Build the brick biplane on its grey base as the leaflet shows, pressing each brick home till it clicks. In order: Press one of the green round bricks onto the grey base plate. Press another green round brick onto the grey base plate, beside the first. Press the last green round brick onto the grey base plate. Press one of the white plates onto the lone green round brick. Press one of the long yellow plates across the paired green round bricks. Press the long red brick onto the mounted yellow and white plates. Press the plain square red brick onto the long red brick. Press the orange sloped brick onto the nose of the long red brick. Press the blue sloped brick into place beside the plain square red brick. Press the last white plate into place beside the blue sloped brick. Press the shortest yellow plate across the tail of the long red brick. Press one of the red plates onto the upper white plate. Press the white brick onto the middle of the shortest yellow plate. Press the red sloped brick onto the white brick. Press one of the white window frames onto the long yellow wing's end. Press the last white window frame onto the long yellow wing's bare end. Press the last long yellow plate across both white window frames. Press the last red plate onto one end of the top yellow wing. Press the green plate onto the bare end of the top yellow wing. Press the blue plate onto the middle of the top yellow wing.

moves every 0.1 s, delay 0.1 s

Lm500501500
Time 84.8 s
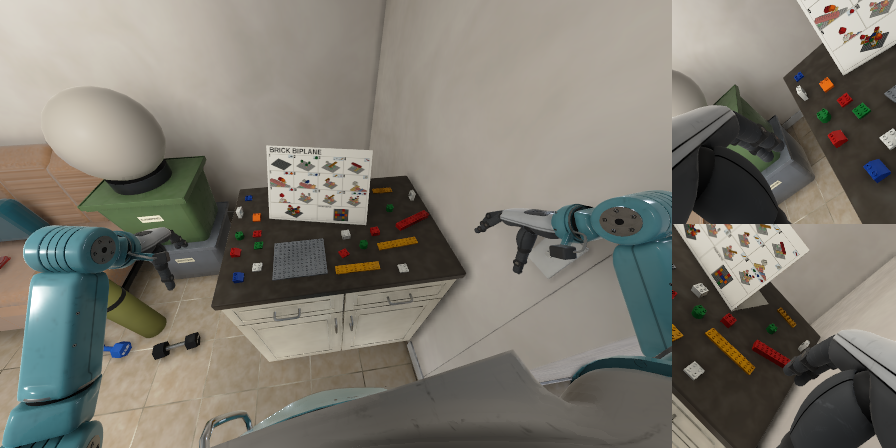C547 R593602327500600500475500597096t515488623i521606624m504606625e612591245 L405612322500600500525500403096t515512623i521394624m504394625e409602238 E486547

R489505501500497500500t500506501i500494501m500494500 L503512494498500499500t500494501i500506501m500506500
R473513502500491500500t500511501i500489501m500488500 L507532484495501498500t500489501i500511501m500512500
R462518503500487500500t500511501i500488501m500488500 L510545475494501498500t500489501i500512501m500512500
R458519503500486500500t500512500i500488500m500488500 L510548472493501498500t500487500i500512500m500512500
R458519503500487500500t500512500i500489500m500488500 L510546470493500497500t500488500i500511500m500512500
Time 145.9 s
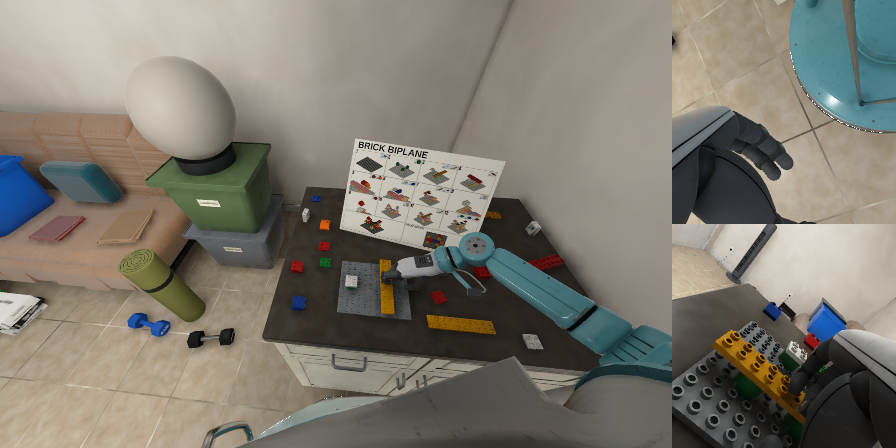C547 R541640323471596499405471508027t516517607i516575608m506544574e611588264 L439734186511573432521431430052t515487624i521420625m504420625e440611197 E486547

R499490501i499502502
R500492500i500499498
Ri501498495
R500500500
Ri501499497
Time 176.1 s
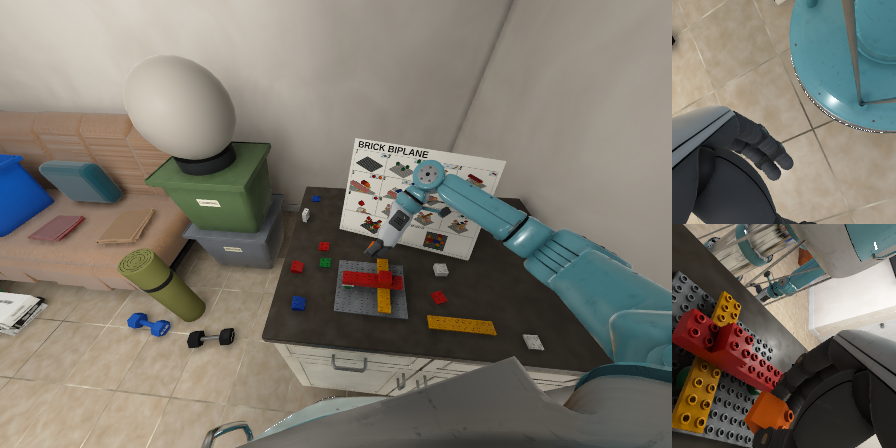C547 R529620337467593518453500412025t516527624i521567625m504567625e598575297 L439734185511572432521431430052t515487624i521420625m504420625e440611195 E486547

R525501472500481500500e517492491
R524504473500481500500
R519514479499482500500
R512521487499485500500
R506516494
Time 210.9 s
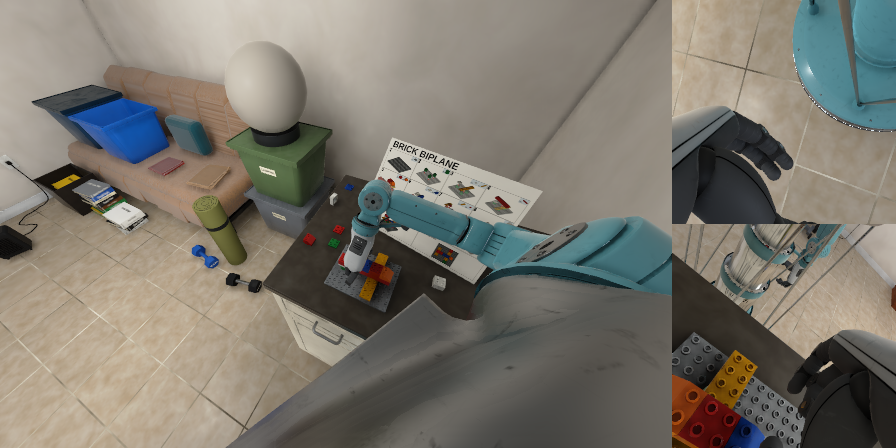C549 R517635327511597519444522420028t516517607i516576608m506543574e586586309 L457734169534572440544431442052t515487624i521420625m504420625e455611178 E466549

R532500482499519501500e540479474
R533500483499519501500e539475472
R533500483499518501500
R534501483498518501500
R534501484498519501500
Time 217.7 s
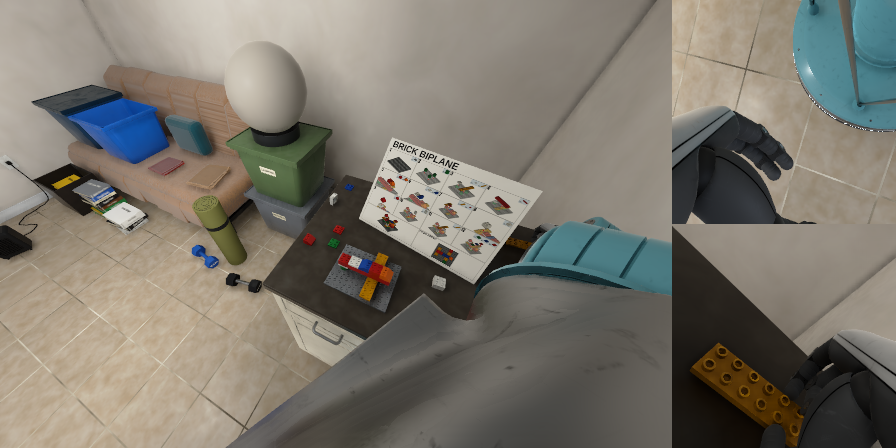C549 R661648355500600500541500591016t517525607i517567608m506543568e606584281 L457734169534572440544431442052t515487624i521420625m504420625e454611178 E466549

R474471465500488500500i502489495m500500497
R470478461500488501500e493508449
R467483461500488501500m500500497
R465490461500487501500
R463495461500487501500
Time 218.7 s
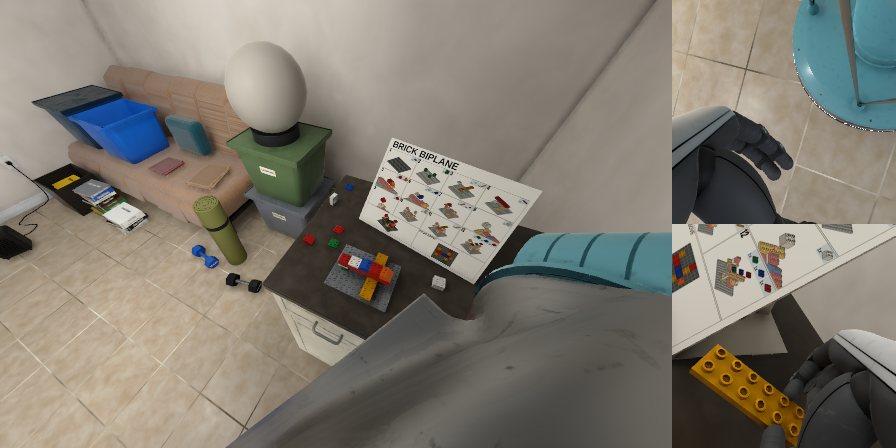C549 R625633316501600500497500600016t517525607i517567608m506545563e592588229 L457734169534572440544431442052t515487624i521420625m504420625e454611179 E466549

R453501474500487501500
R451501478500487501500e484486471
R450500482500488500500e495474470
R448500486499488500500e504468474
R447501490500488501500e510469482
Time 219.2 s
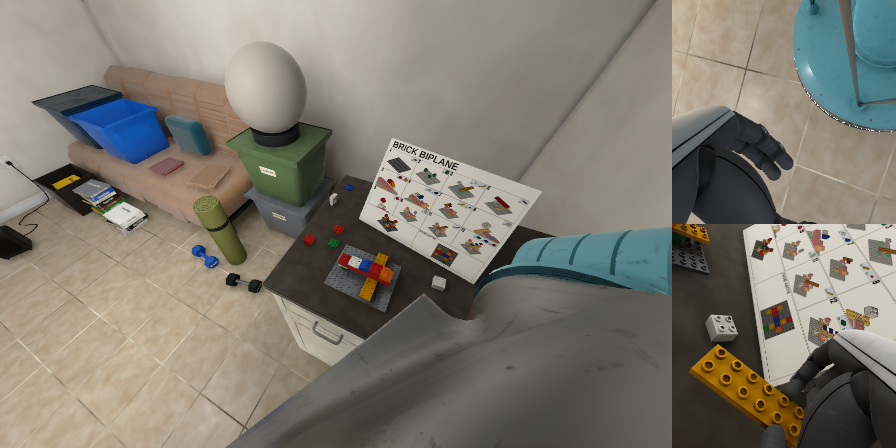C549 R600633304501600500475500597016t517525607i517567608m506545563e585579213 L457734169534572440544431442052t515487624i521420625m504420625e454611179 E466549

R447501495500488501500e515474492
R446501500500488501500e514486502
R446500506500487501500e506505509
R447500511500487501500
R449500516500488501500e504526523
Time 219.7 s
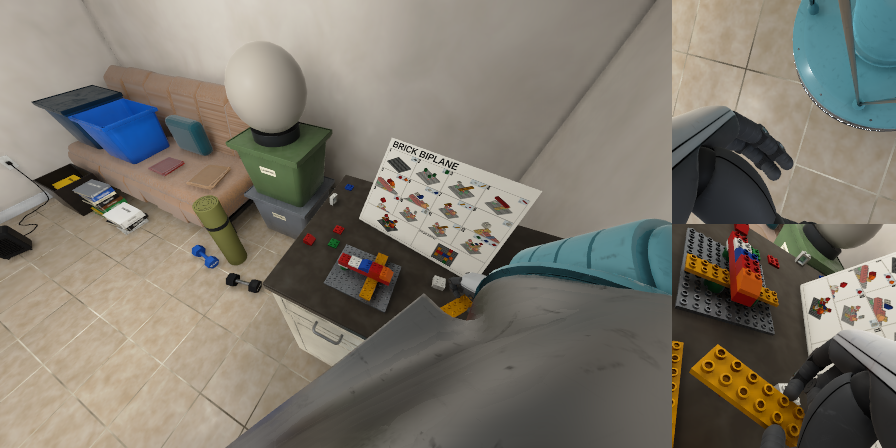C549 R571634304501600500454500589016t517525607i517567608m506545563e589576214 L457734169534572440544431442052t515487624i521420625m504420625e454611179 E466549

R450500519500488501500e506529531
R451500522500488501500e506532539
R453499525500488500500e511529549
R455499528500488500500e509528557
R456500530500488500500
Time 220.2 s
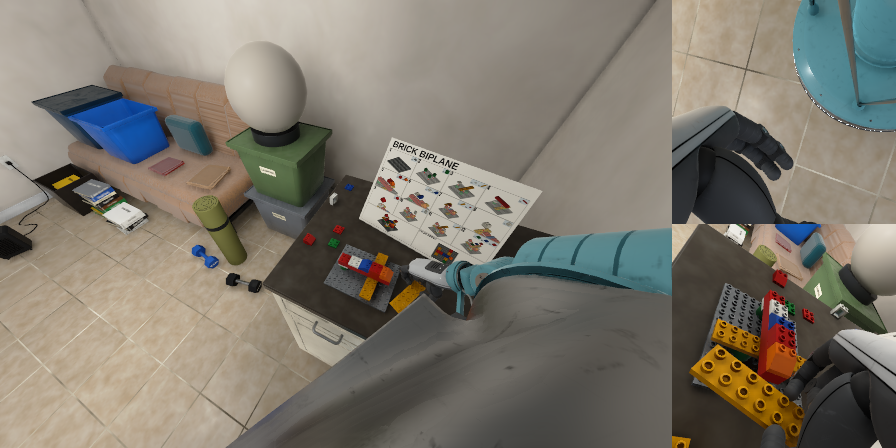C549 R545633315501600500436500576016t517525607i517567608m506545563e593591237 L457734169534572440544431442052t515487624i521420625m504420625e455611178 E466549

R457500532500488501500
R458500534500488501500
R460500535500488500500
R461500537500488500500
R462501538500488501500e475509556
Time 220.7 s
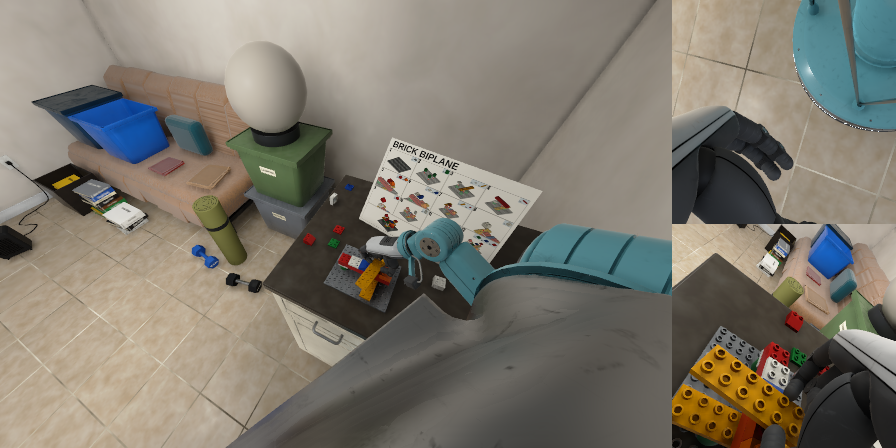C549 R523634332501600500420501561016t517525607i517567608m506545563e586603269 L457734169534572440544431442052t515487624i521420625m504420625e454611178 E466549

R464504537500488501500e473506548
R473512528500490501500
R483519518501493501500
R493515508501496501500
hold
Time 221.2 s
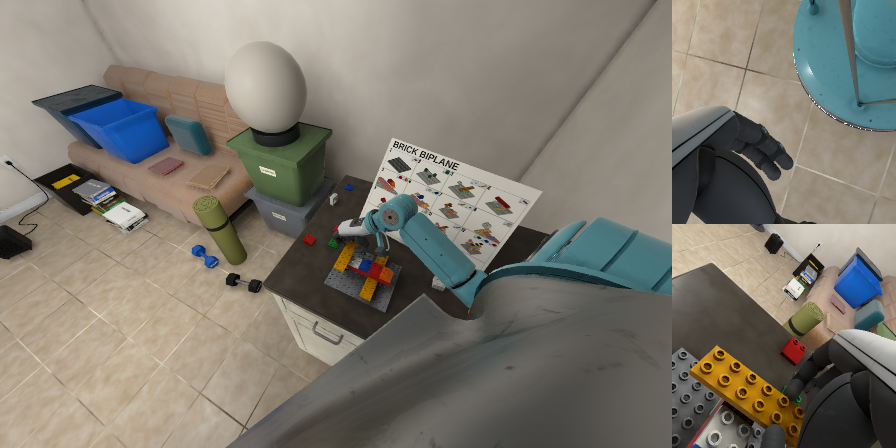C549 R509640347500600500411500546016t517525607i517567608m506545563e577604285 L457734169534572440544431442052t515487624i521420625m504420625e454611179 E466549

hold
hold
hold
R500499500499500500500
R502499501493500502500
R504500501488501504500
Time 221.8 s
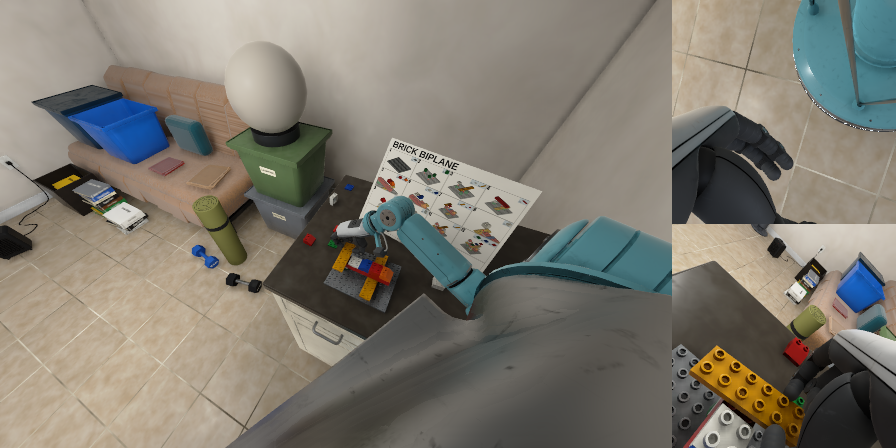C549 R509640347499600498411500545016t517525607i517567608m506545563e577604285 L457734169534572440544431442052t515487624i521420625m504420625e454611179 E466549

R503503501491501503500
R501505500
R500506500
R500506500
R500504500
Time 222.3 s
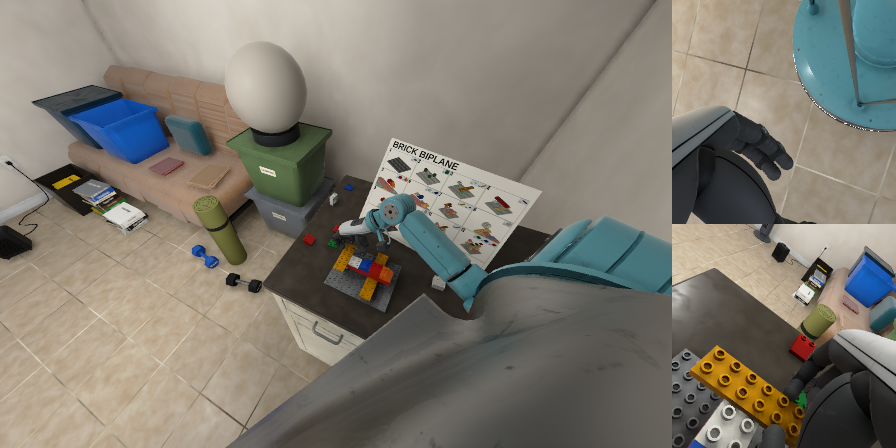C549 R510642347496599488411502546016t517525607i517567608m506545563e576604287 L457734169534572440544431442052t515487624i521420625m504420625e454611179 E466549

hold
hold
Rt500507497i501491496
R500500500t500502499i501497499
Rt500499500i500501500
R500499500t500498500
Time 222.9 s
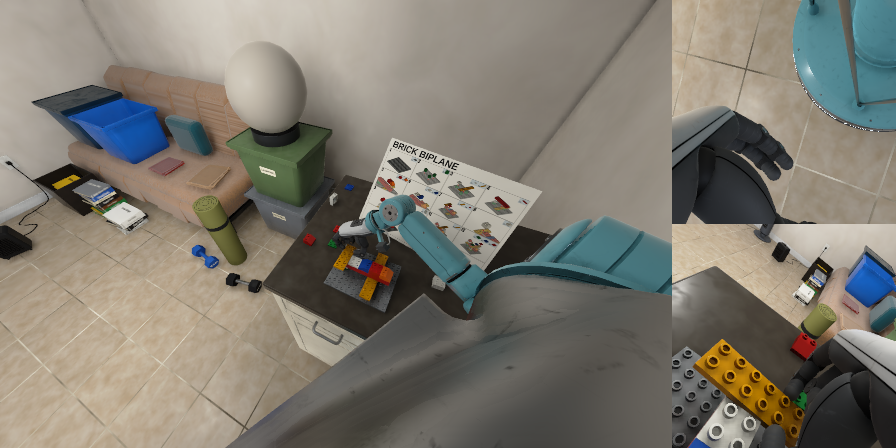C549 R510642347496599488411502546017t517525607i517567609m506545563e576604287 L457734169534572440544431442052t515487624i521420625m504420625e454611179 E466549

R500494500t500497500i500502500
R498489499500500499500t500497500i500503500
R490492497498500495500t499495500i499507500m500499503
R482499495495500492500t499495500i499508499m500499506
R477503494494500490500
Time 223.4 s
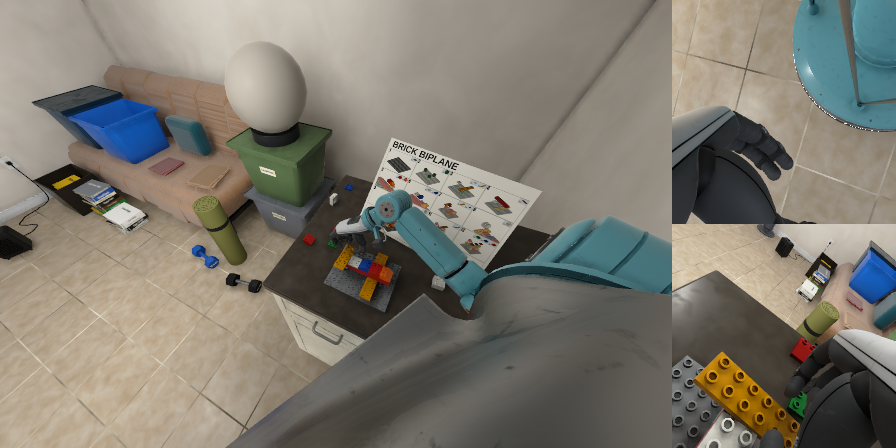C549 R506640346502599485411509546025t516519607i517574608m506544565e573604291 L456734169534572440544431442052t515487624i521420625m504420625e454611179 E466549

R478503493495500489500m500500506
R486505495497500493500m500500506
R495507498m500499505
R500508500
R501507500
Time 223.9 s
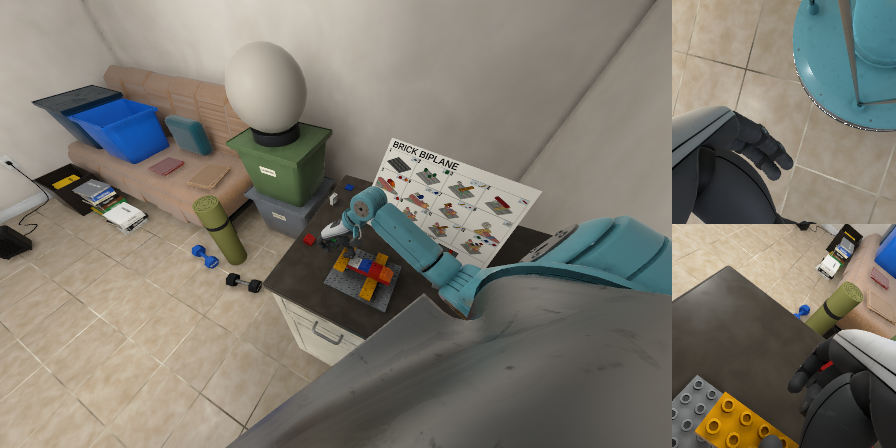C549 R500642344512597480413520545028t517517607i516577608m506543574e566604296 L456734169534572440544431442052t515487624i521420625m504420625e454611179 E466549

R501509499t499501500
R501511499
R501512499t499501499
R501515498
hold
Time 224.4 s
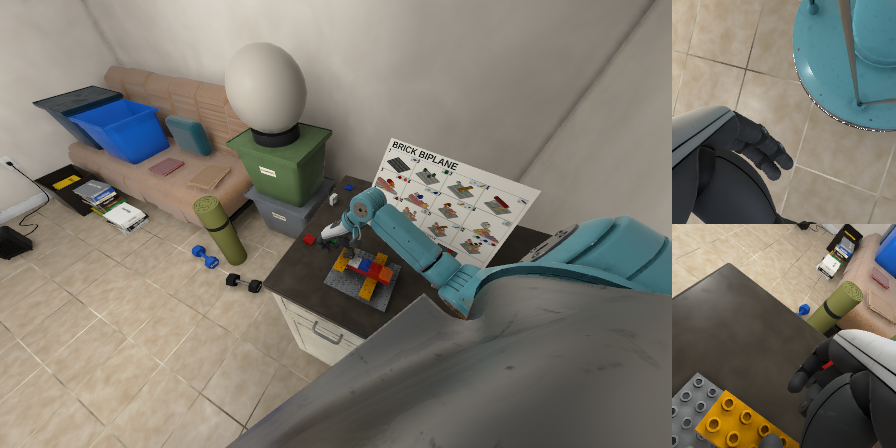C548 R500643344513597481413520545027t517518606i516577608m506543574e566604296 L456734169534573440544432442052t515487624i521420625m504420625e454611180 E466549

Rt498500500
R500515499
hold
R501514499
R501507499500500501500
R501499500500500500500
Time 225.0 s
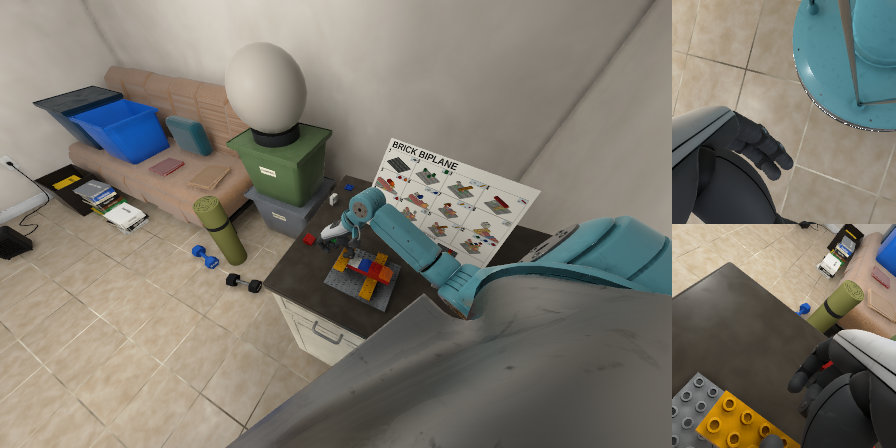C548 R500643344513597481413521545028t516517606i516577608m506543574e566604296 L456734169534573440544432442052t515487624i521420625m504420625e454611180 E466549

R500492500
R502484499
R510477494502497502500t501500500e510498497
R520476488503494502500
R531484482503493502500
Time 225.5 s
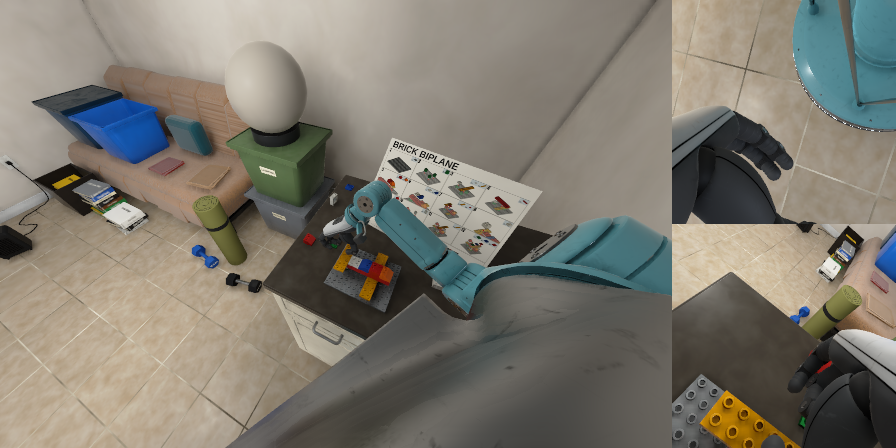C549 R505634341513598483411519542028t516518606i516577608m506543574e571603295 L457734169534572440544431442052t515487624i521420625m504420625e454611179 E466549

R540494478503493503500
R544499475503492503500
R544500475502492503500e541488464
R543500475502492502500e536486462
R544501475502492502500e534483460
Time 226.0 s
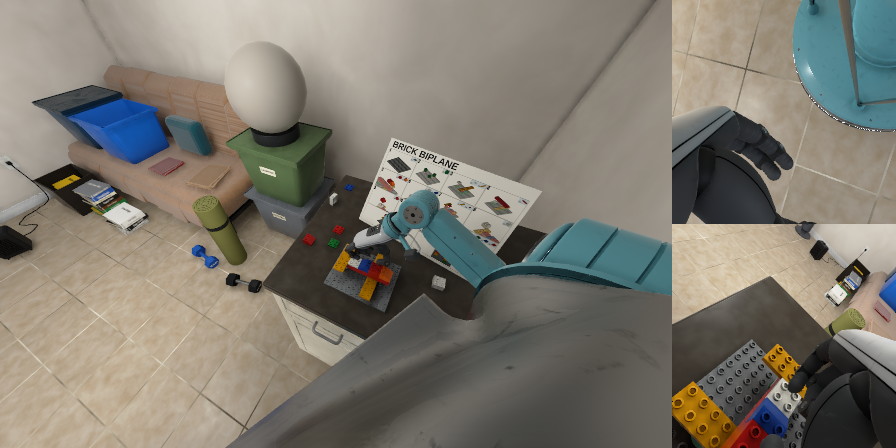C549 R527632329509599490405512530028t516518606i516577608m506543574e592597278 L456734169534572440544431442052t515487624i521420625m504420625e454611179 E466549

R544501475503492503500e531480458
R544501475503492503500e525480456
R544502475502492503500e520479457
R543505476502492503500e515479459
R541514477502492502500e508482462
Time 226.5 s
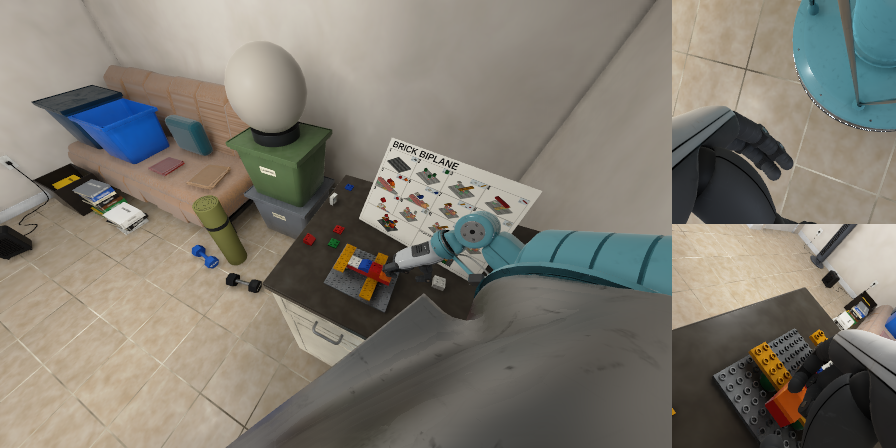C549 R550633316504600497401505516028t516518606i516577608m506543574e605586255 L457734169534572440544431442052t515487624i521420625m504420625e455611178 E466549

R536524480502492502500
R526532486502493503500
R515535492502494502500
R506523496501496501500
R501508499
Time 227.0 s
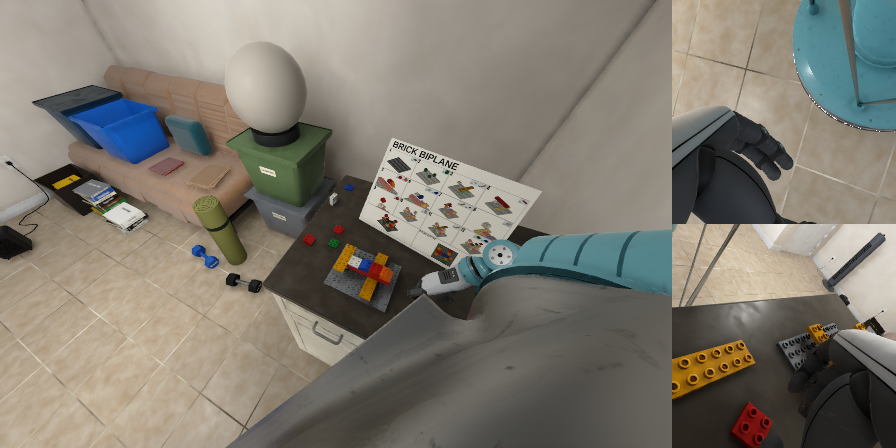C549 R561647310500600500400500505028t516518606i516577608m506543574e604584245 L456734169534572440544431442052t515487624i521420625m504420625e454611179 E466549

R500501500
hold
R500502500
R500511500
R500521499
R500521499499499500500
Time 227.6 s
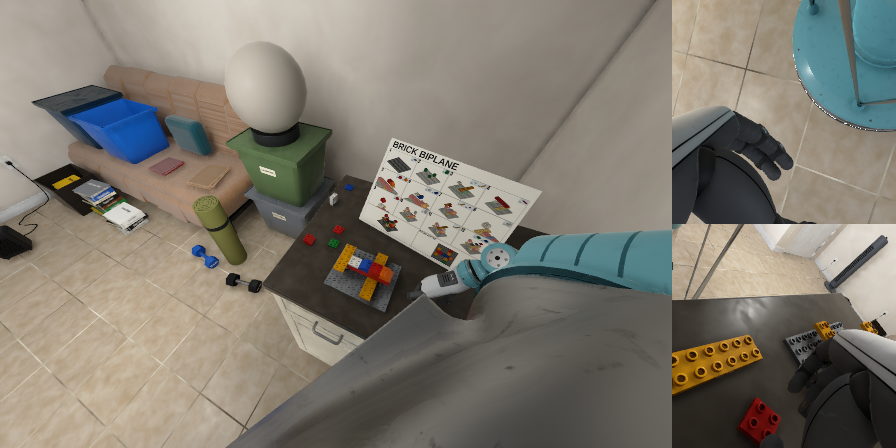C549 R561651309500600500400500505028t516518606i516577608m506543574e603586246 L457734169534572440544431442052t515487624i521420625m504420625e454611179 E466549

R500515500
R500508500
hold
hold
Rt501505500i501495501
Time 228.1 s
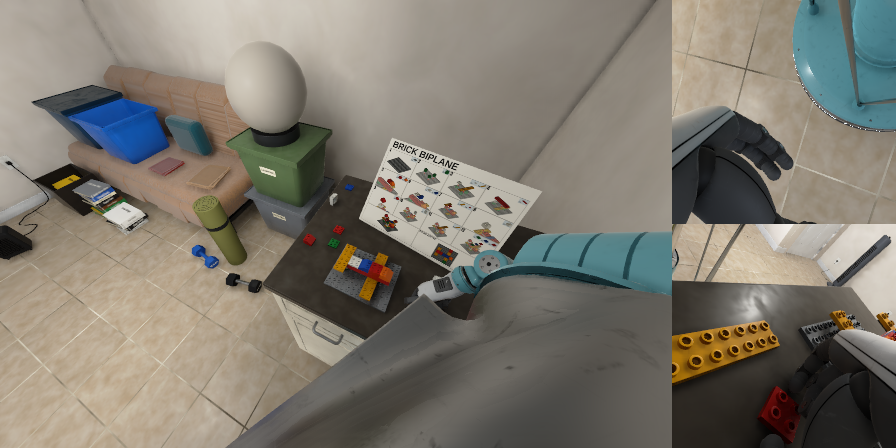C549 R562656309500600499400500504027t516518606i516576607m506543574e603587247 L457734169534572440544431442052t515487624i521420625m504420625e454611179 E466549

Rt501511500i501489501
Rt501511500i501488501
R501501500t501508500i500493500
Rt500499500i500499500
Rt500498499i501496498m500500498
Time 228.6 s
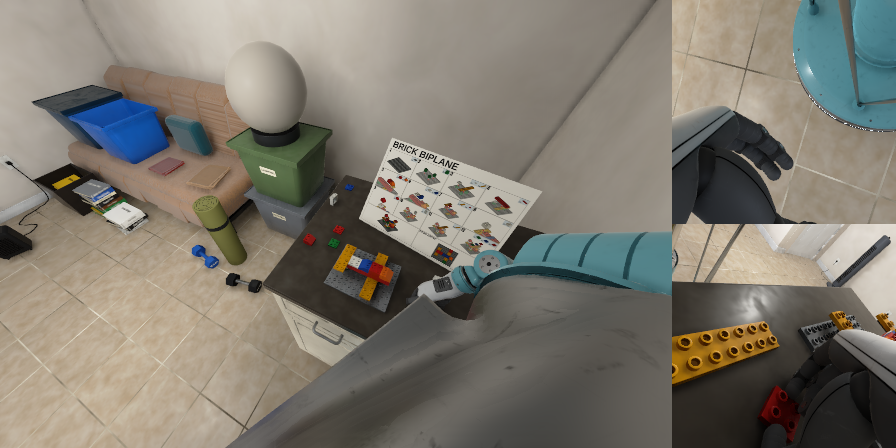C549 R561656309500600499400500504015t517526607i517568608m506543574e603587247 L457734169534572440544431442052t515487624i521420625m504420625e454611179 E466549

Rt500502497i502492496m500500497
Rt500505497i501491496m500500497
R500495500501499500500t501509497i502490497m500500497
R499486500500496500500m500500497
R497476502500491500500i502489497m500500497
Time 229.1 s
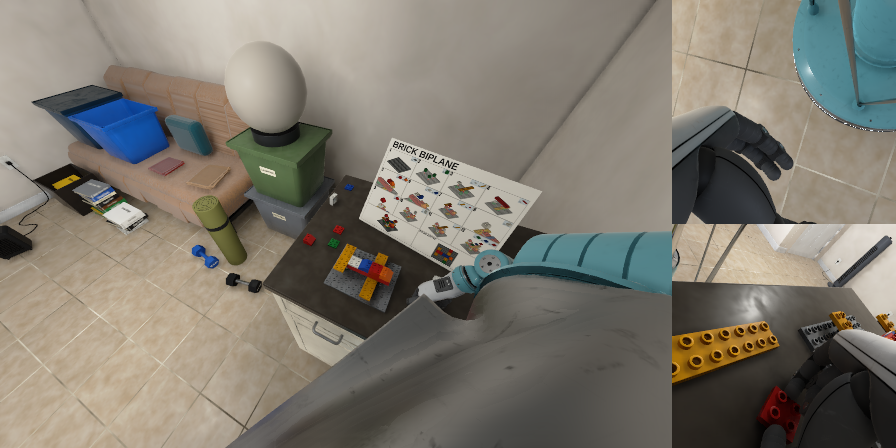C549 R561653309500600500400500501016t517525606i518567608m506543569e604586247 L457734169534572440544431442052t515487624i521420625m504420625e454611179 E466549

R492468505500485500500t500509497m500500497
R486466509500482500500
R479470513500481500500m500500497
R474476515500481500500
R470481517500481500500
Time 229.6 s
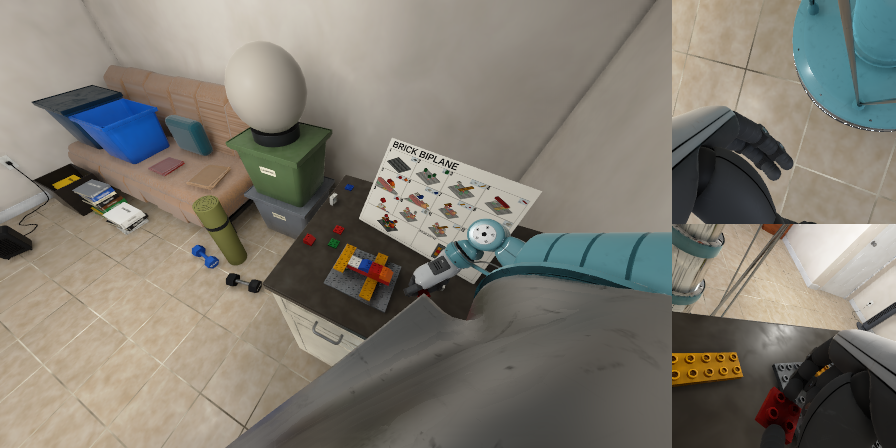C549 R553638314500600500404501471015t517525607i518566608m506543565e609583264 L457734169534572440544431442052t515487624i521420625m504420625e454611179 E466549

R468487519499481500500t500509496m500501498
R466493520499481501500e485506554
R466497520500481501500e479507551
R465499520500481500500e474507548
R466500520500481500500e469508545
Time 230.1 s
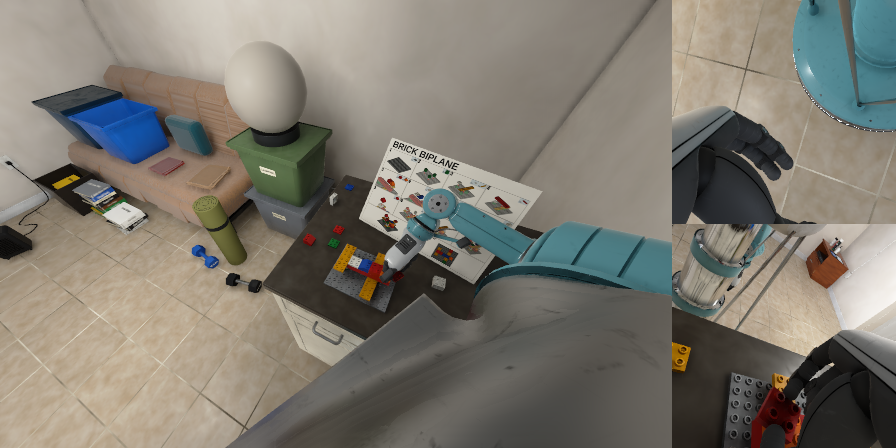C549 R537634323501600500419500442016t517525607i518567608m506544563e603585286 L457734169534572440544431442052t515487624i521420625m504420625e454611179 E466549

R465500521500481501500
R465499520500481501500
R465499520501481501500
R468504518501482500500
R474512515501485500500
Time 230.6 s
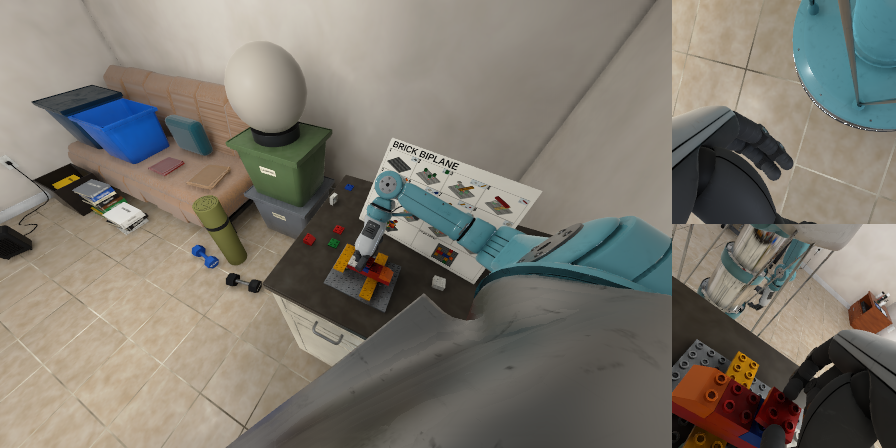C549 R519634334500600500443500418016t517525607i518567608m506544563e583589308 L457734169534572440544431442052t515487624i521420625m504420625e454611178 E466549

R484514510500489500500
R493508504
hold
hold
R500501499
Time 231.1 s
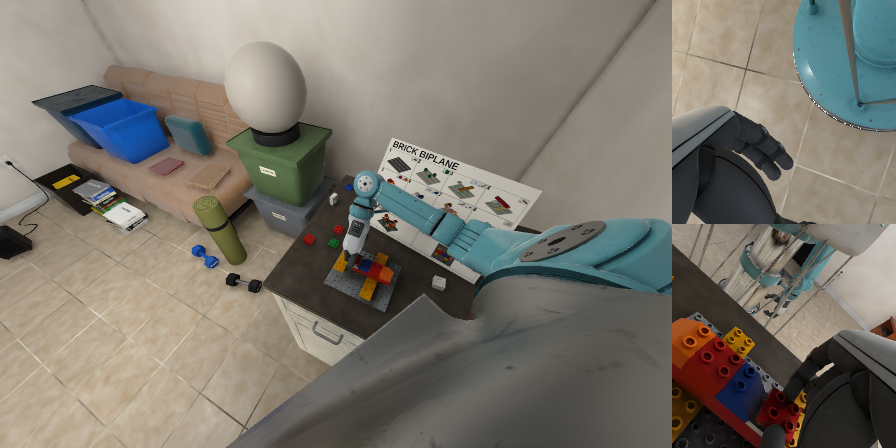C549 R513638337501600500455500411016t517525607i518567608m506544563e571590314 L456734169534572440544431442052t515487624i521420625m504420625e454611179 E466549

R499503498
R499506498
R500507499
R500505500
R500503500
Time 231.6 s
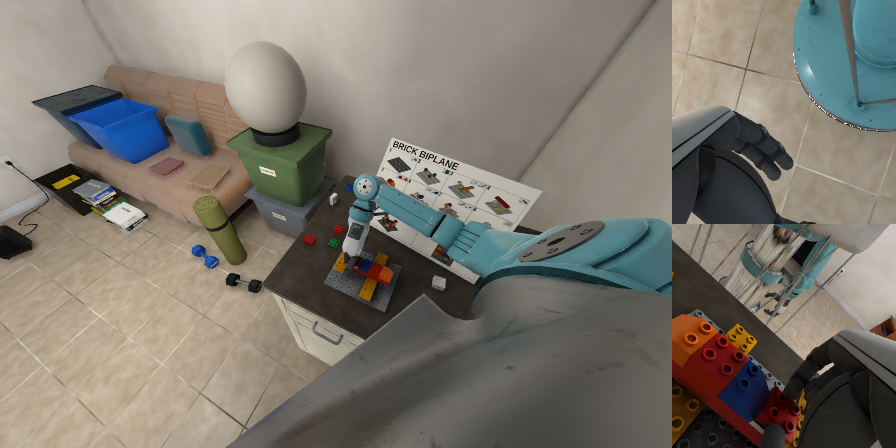C549 R513640337500600500455500411016t517525607i518567608m506544563e571591313 L457734169534572440544431442052t515487624i521420625m504420625e454611179 E466549

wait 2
R500501500t500504498i500494498
R500500500501500500500t500500501i500499500
Rt500499500i500501500
R500499500t500498500i500502500
R501494500t500497500i500503500
R500490499t500496500i500503500e505494503
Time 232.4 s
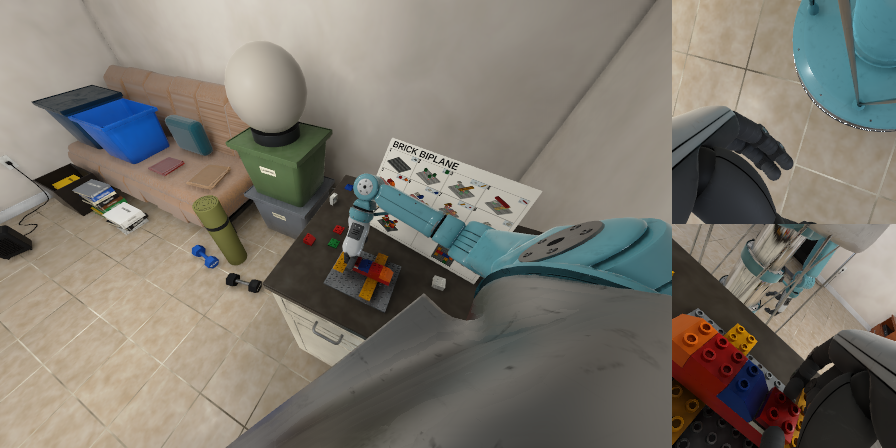C549 R513639337500600501455501411019t517523607i518569608m506544563e572591313 L457734169534572440544431442052t515487624i521420625m504420625e454611178 E466549

R497493494505500498500t498493500i499508500m500499504e509493503
R494499487509500496500t499495499i499507499m500499507e509497499
R493503484512500494500i499505499m500499507
R493504485511500494500t500500499m500500506
R495505491507500497500m500500504
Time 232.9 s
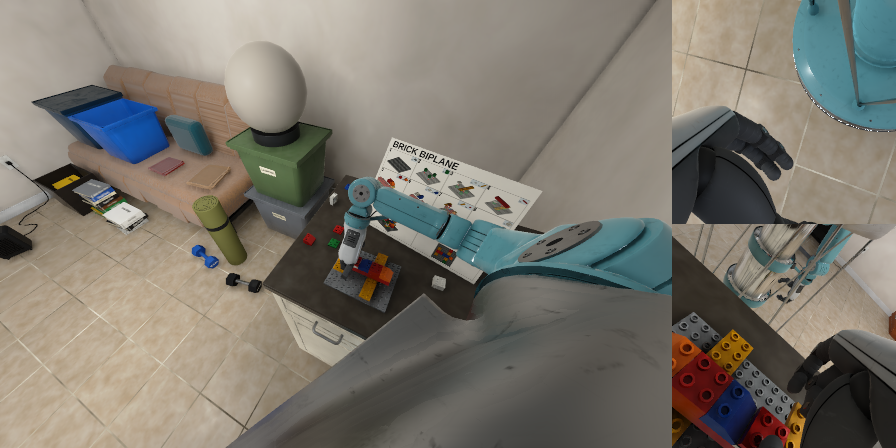C549 R511638332508598516455518412028t516517607i516576608m506543571e575590313 L457734169534572440544431442052t515487624i521420625m504420625e454611178 E466549

R498507496m500500503
R500508500500500500500
R501508500
R501508501
R501510501
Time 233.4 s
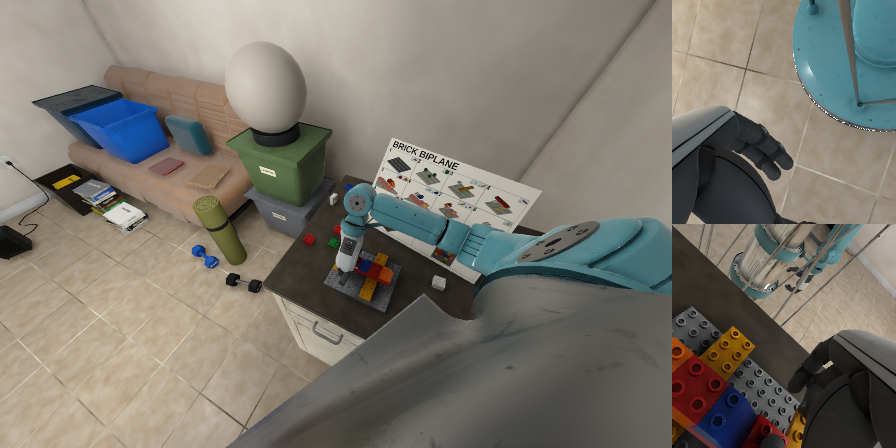C549 R510641331509598519455521413027t516518606i516576608m506543574e575590312 L457734169534572440544431442052t515487624i521420625m504420625e454611179 E466549

R501511501
R501513500t500499501
R501514500t500498501
hold
hold
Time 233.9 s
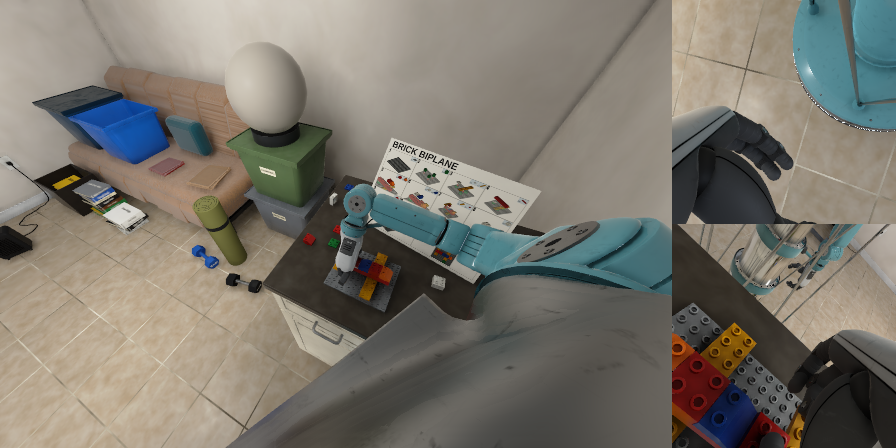C548 R510641332509597521455522413026t517519606i516576608m506543574e575590312 L456734169534573440544431442052t515487624i521420625m504420625e454611179 E466549

R501506500499500500500t499497501
R501498500500500501500
R500491501500500501500
R501484501499501501500t500499501
R504477499498507500500t500501500
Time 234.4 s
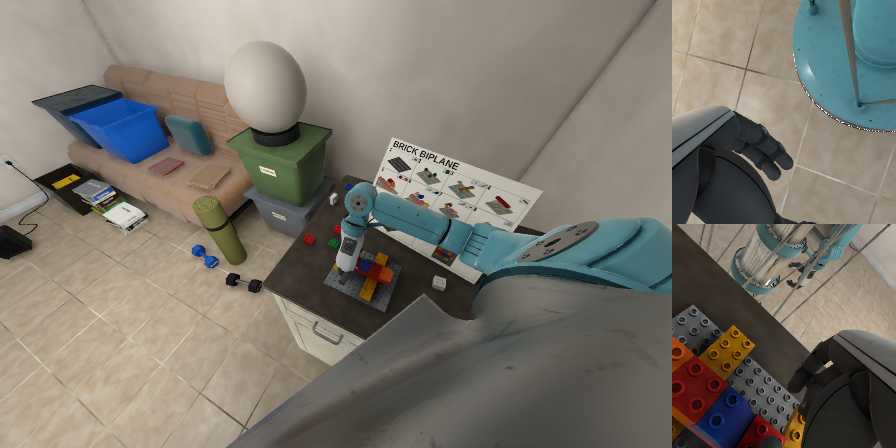C549 R510639331508597522455523414029t516516607i516576608m506543574e576590311 L457734169534572440544431442052t515487624i521420625m504420625e454611178 E466549

R508474500497512500500
R507482500498510500500
hold
hold
hold
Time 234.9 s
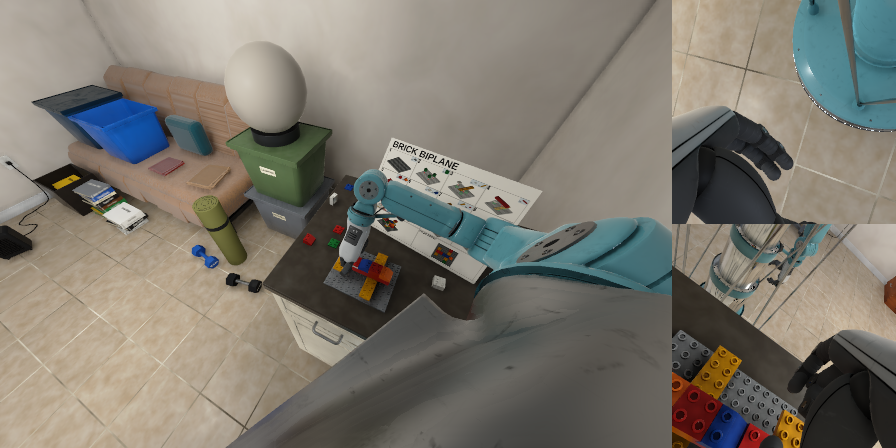C549 R513630331511598518444521420028t516517607i516576608m506543574e580587312 L457734169534572440544431442052t515487624i521420625m504420625e454611178 E466549

hold
R500500500
Rt501499504i499503506m500500505
Rt502491512i500512514m499503521
Rt501481516i502523516m498525542
Rt497474512i503525510m498549545
Rt499480505i505516503m499559530
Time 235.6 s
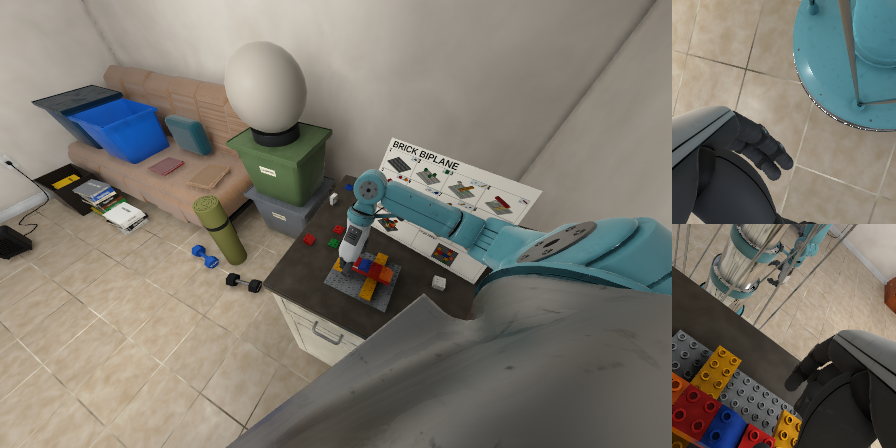C549 R513630331511598518444521419054t518505621i517595624m505553605e580587312 L457734169534572440544431442052t515487624i521420625m504420625e454611178 E466549

Rt499488500m500537511
Rt500495499m500521501
Rm500508500
Rt499502501i501500500m500501500
R507496500499505500500t500511502i500495501m500491500
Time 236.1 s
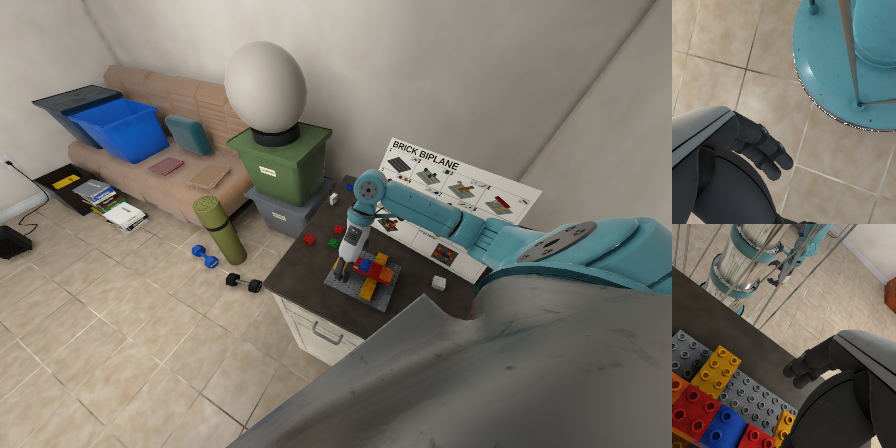C549 R513630331511598518444521419096t515487623i521603625m504605626e580587312 L457734169534572440544431442052t515487624i521420625m504420625e454611178 E466549

R519491499498512501500t500512501i500489500m500489499
R529491498497517501500t500513501m500489500
R533495498497519501500m500488500
R534498498497519501500i500494499m500488500e536484479
R534500498497519501500t500502498i500489500m500489500
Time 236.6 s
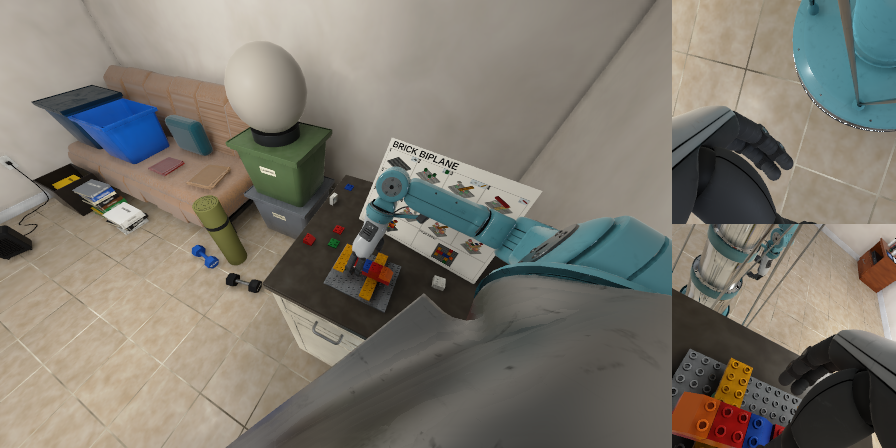C549 R525627330513599511426517435072t515504626i521592625m504589625e596580305 L456734169534572440544431442052t515487624i521420625m504420625e454611178 E466549

R534500498497519501500t500507499m500495500
R534500498497518502500t500509499i500495500m500497500
R533501497497518502500t500503500i500498500m500498500
R534501497498519502500t501516499i500488499m500493499
R534500498498519501500t500503500i500499500m500499500
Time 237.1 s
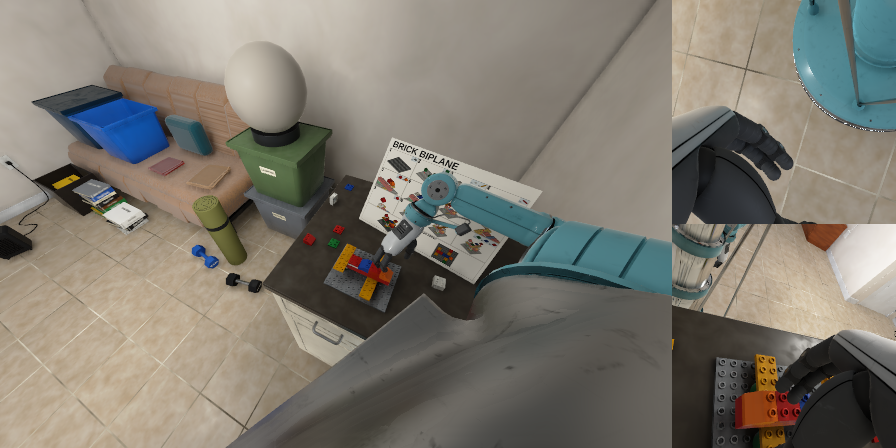C549 R542627328511599501408511464056t515510624i521581625m504580625e610574289 L457734169534572440544431442052t515487624i521420625m504420625e454611178 E466549

R535500498498519501500t500513499i500493499m500497499
R534500498498518502500t499496500i500505500m500504500
R535501497498518502500
R534503497498519502500
R533507497499519502500
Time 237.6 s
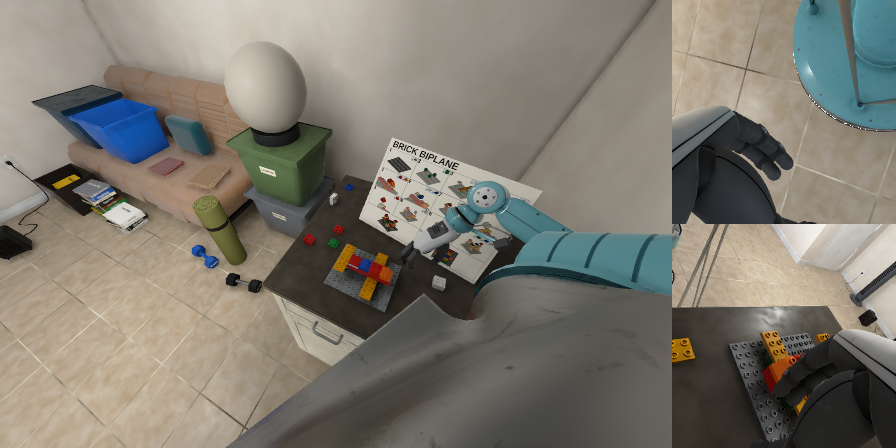C549 R559627327507600495400506493047t515517624i521578625m504579625e613576273 L457734169534572440544431442052t515487624i521420625m504420625e454611178 E466549

R531513498499518502500
R528519498499518503500
R521524499499518503500
R514529499500518502500
R507524500500513501500
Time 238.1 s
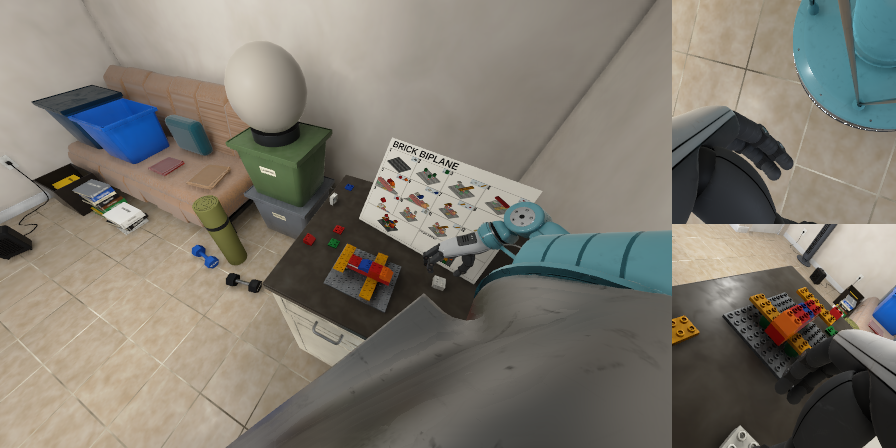C549 R574636326498600491405501530051t515514624i521580625m504580625e609581256 L457734169534572440544431442052t515487624i521420625m504420625e454611178 E466549

R503512499
R500502500500501500500
hold
hold
hold
R500508500505500498500t500504500i500497500m500497500
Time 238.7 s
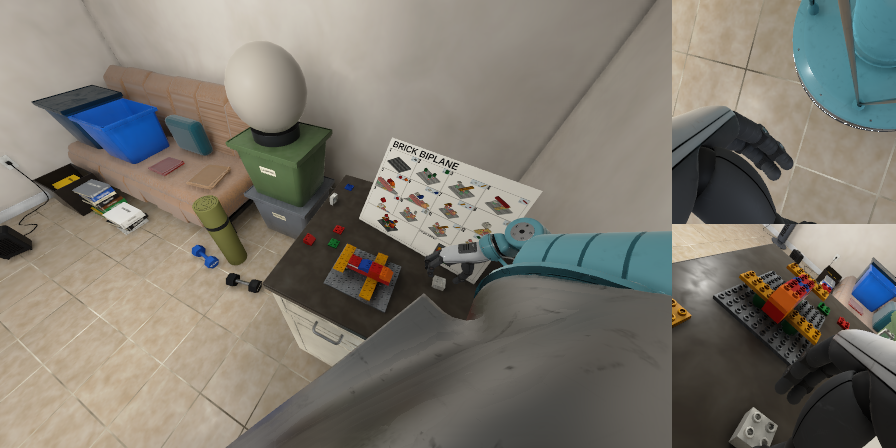C549 R576641326497600492408500538051t515514624i521580625m504581625e608582254 L457734169534572440544431442052t515487624i521420625m504420625e454611178 E466549

R500516499509500497500t500510500i500491500m500492500
R499519498507500497500t500513500i500488500m500489500
R499517499t500511500i500489500m500489500
R500510501m500492500
Rt501509498i500494499m500498500
